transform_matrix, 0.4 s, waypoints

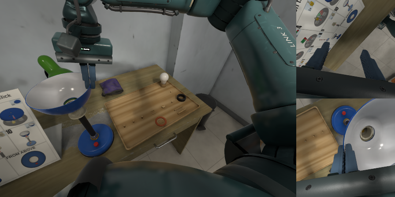R 406 27 303, 2 24 -97, 1 97 24, 3. L 381 360 300, 1 0 -100, -85 -52 -1, 64. Base. Head -22 45. Camera 105 -30 501, 66 -26 -71, -37 -93 0
right matrix: -1.000 0.006 0.017 0.406 0.010 0.971 0.238 0.027 -0.015 0.238 -0.971 0.303; gripper: 0.003
left matrix: 0.519 -0.855 0.012 0.381 -0.855 -0.519 0.001 0.360 0.005 -0.011 -1.000 0.300; gripper: 0.064
base: 0.000 0.000 0.000
head: -0.380 0.784

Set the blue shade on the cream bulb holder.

right matrix: -1.000 0.006 0.015 0.406 0.010 0.971 0.237 0.028 -0.013 0.237 -0.971 0.285; gripper: 0.004
left matrix: 0.519 -0.855 0.012 0.381 -0.855 -0.519 0.001 0.361 0.005 -0.011 -1.000 0.300
